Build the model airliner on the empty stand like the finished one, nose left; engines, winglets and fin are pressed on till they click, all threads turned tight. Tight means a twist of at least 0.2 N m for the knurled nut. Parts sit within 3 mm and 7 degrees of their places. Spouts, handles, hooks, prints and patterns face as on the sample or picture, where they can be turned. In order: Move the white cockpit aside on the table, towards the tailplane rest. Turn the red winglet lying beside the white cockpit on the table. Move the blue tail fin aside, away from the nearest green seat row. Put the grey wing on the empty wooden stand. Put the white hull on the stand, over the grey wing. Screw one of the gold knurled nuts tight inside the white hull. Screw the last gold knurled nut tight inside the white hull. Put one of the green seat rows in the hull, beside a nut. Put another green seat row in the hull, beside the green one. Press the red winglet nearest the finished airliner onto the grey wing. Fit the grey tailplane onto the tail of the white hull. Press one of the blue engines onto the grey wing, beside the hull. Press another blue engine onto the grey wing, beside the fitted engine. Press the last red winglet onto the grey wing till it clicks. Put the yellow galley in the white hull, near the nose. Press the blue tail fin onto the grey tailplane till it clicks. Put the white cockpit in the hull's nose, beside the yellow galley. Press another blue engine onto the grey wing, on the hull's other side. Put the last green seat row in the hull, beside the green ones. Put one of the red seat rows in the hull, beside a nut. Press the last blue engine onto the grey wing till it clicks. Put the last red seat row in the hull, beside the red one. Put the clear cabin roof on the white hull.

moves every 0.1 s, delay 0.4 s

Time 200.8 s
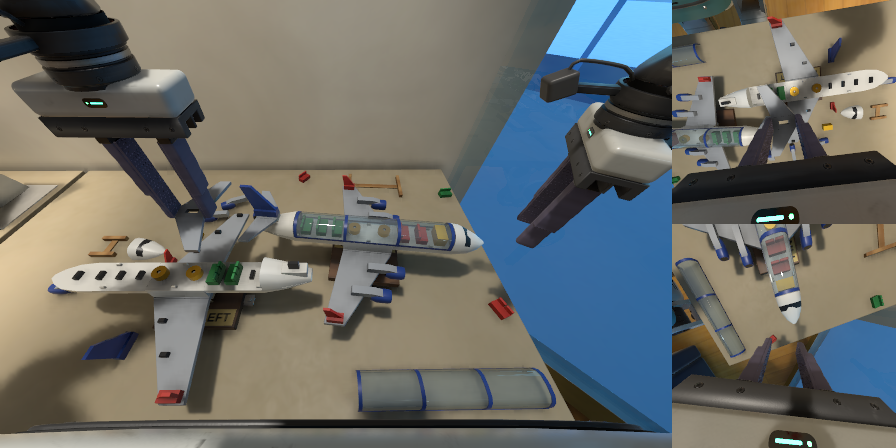C549 R572575308500600500550500586045e623523255 L447563307499600501400499500041e383499270 E500549

L535529491
L515537497
L504532500
L501521500
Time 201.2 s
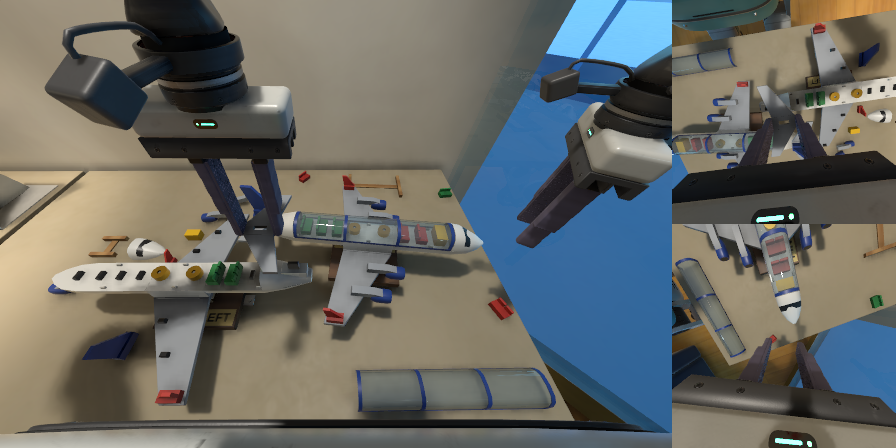C549 R572575308500600500550500586045e623523255 L472567300498600501400498500041e401492279 E500549

L501510500
L501503500
L500500500
hold
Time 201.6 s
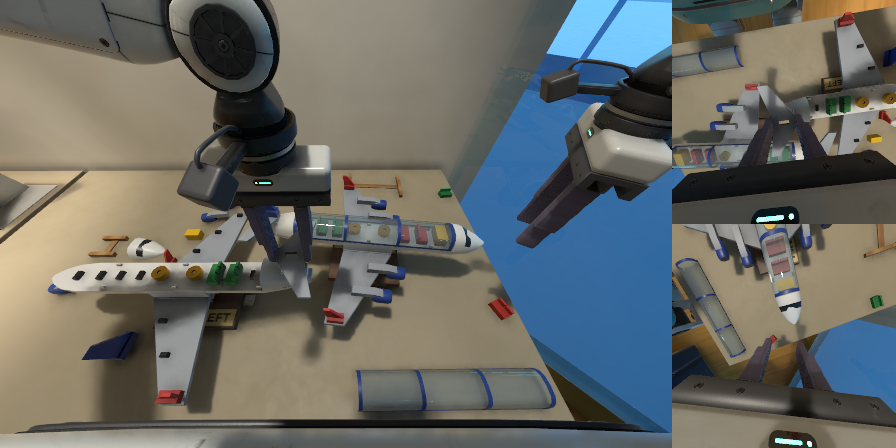C549 R572575308500600500550500586045e623523255 L476580299500600500400500500041e404496284 E500549

L500500500
L500504500
L499508500
L499510500501500500500
L500510500
L500510500
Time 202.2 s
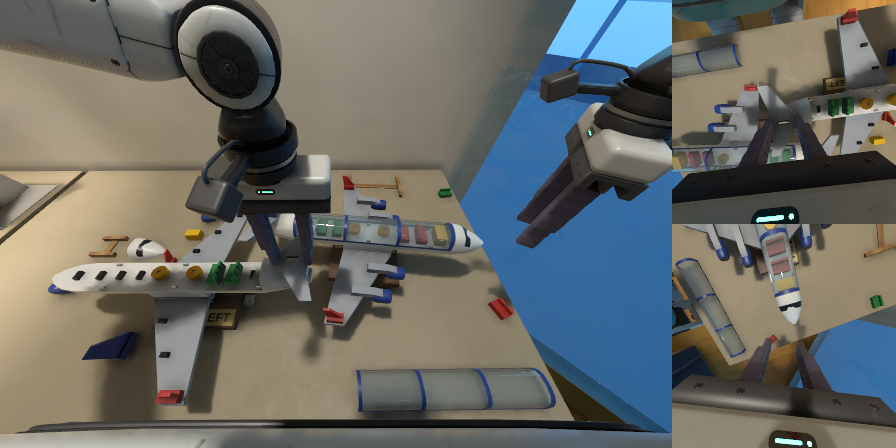C549 R572575308500600500550500586045e623523255 L476581299500600500400500500041e404497285 E500549

L500508500e502501501
L500504500e502499500
Le501499500
hold
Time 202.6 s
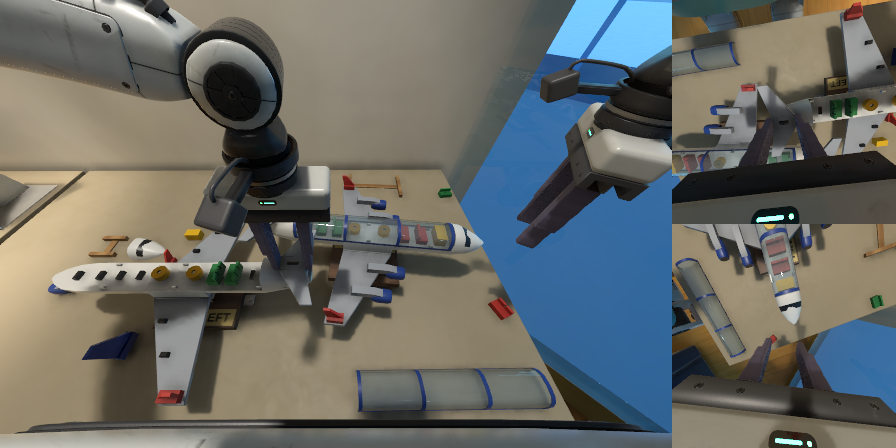C549 R572575308500600500550500586045e623523255 L476585299500600501400500500041e405498286 E500549

hold
L500502500500500500510
hold
hold
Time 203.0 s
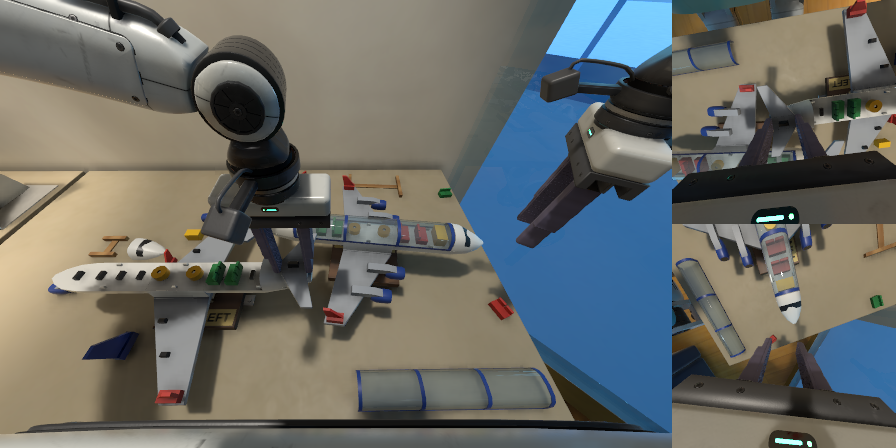C549 R572575308500600500550500586045e623523255 L476587299500600501400500500041e405498286 E500549

hold
hold
hold
L500491501
L499479502500501499480
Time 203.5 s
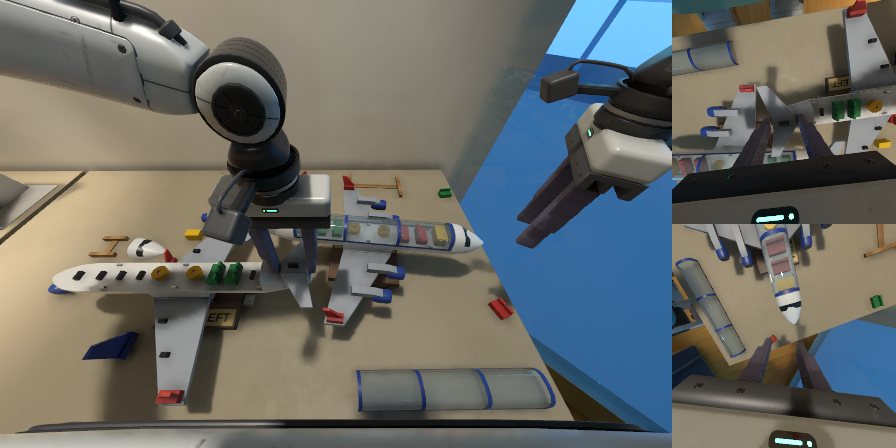C549 R572575308500600500550500586045e623523255 L476587299500600501400499500051e405498286 E500549

L495464507500503499500
L490455515500507499500
L482458528501513498500e484499489
L473469539501517498500e482506493
L468481546501520498500e483513499
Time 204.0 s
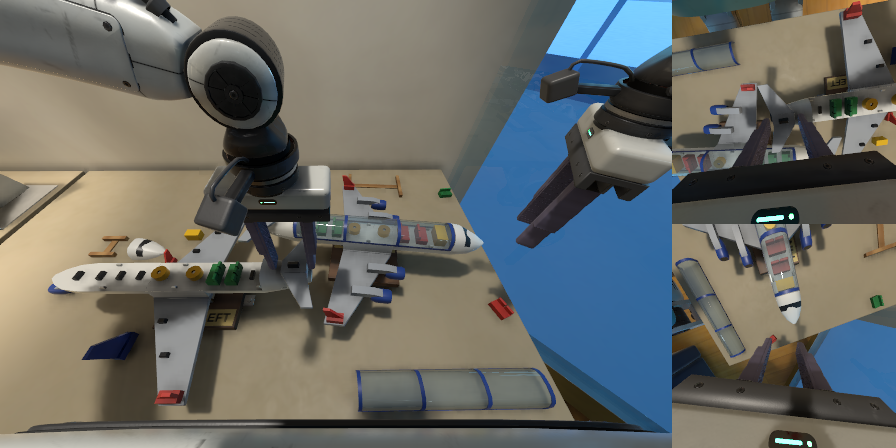C549 R572575308500600500550500586045e623523255 L475581300500600501400500502051e403496283 E500549

L466490550502522498500e486516502
L465496551503523498500e489517504
L465500551504523498500e493517506
L466503551504523499500e498516508
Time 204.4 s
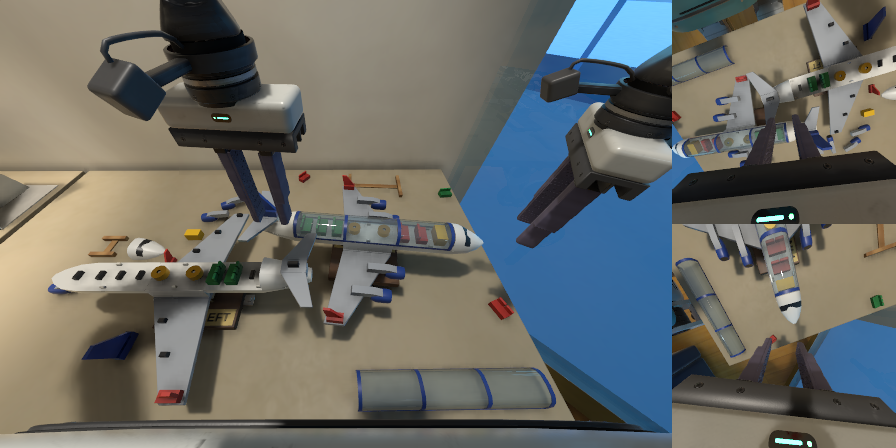C549 R572575308500600500550500586045e623523255 L466564314504600501403503523031e395499281 E500549

L466506551504522499500e502516510
L467510551505522499500e505516512
L466514551505522499500e509517514
L467519549505522499500e513518516
